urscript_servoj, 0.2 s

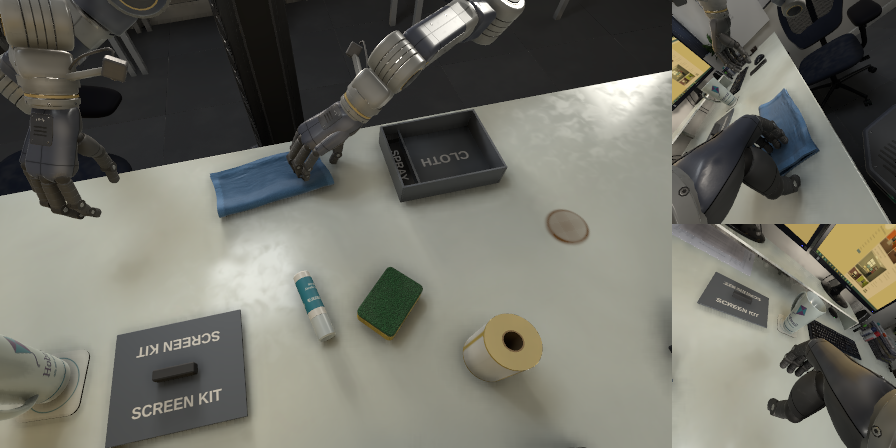R joints 98 64 -64 133 52 -106 51, 328 -402 850, 0 0 -100, 77 -63 0, 50, tips 15 14 125, 21 79 125, 4 79 125, -12 80 122, -28 82 109. L joints 32 64 -87 102 90 -60 -36, 359 -50 749, -3 -14 -99, 15 98 -14, 51, tips 15 -14 124, 21 -80 125, 4 -80 125, -13 -80 122, -27 -82 109. Torso joints 399. Camera 799 -208 1296, -47 20 -86, 46 89 -5
servoj([1.7176, 1.1244, -1.1164, 2.3249, 0.8995, -1.8501, 0.8891]) # right
rq_move(123) # right
set_thumb([0.015, 0.014, 0.125]) # right
set_index([0.021, 0.079, 0.125]) # right
set_middle([0.004, 0.079, 0.125]) # right
set_ring([-0.012, 0.080, 0.122]) # right
set_little([-0.028, 0.082, 0.109]) # right
servoj([0.5512, 1.1214, -1.5097, 1.7761, 1.5793, -1.0514, -0.6365]) # left
rq_move(120) # left
set_thumb([0.015, -0.014, 0.124]) # left
set_index([0.021, -0.080, 0.125]) # left
set_middle([0.004, -0.080, 0.125]) # left
set_ring([-0.013, -0.080, 0.122]) # left
set_little([-0.027, -0.082, 0.109]) # left
set_torso([0.399])

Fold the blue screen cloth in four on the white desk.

servoj([1.7162, 1.1251, -1.1167, 2.3238, 0.8991, -1.8500, 0.8895]) # right
rq_move(124) # right
set_thumb([0.015, 0.015, 0.125]) # right
set_index([0.021, 0.080, 0.126]) # right
set_little([-0.028, 0.081, 0.110]) # right
servoj([0.5535, 1.1165, -1.5159, 1.7773, 1.5704, -1.0473, -0.6298]) # left
rq_move(121) # left
set_ring([-0.012, -0.079, 0.121]) # left
